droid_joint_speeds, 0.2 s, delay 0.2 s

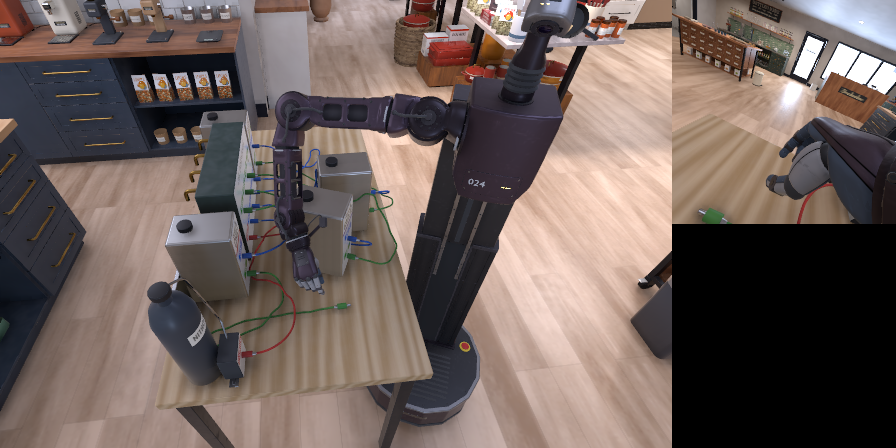R joints 40 92 -98 100 19 24 64, 302 -350 1024, 0 38 -92, 92 35 15, 15, tips 13 20 104, 13 59 105, 5 37 62, -8 34 55, -18 33 50. Torso joints 901. Base. Camera 828 -146 1830, -67 -21 -71, -29 96 0

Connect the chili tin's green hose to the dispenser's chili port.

[-0.02, -0.04, -0.01, -0.07, -0.05, 0.06, 0.05, 0.81, 0.000, 0.000, 0.000, 0.000, 0.000, 0.000, 0.000, 0.000, 0.000, 0.000, 0.000, 0.000, 0.000, 0.000, 0.000, 0.000, 0.000, 0.000, 0.00]
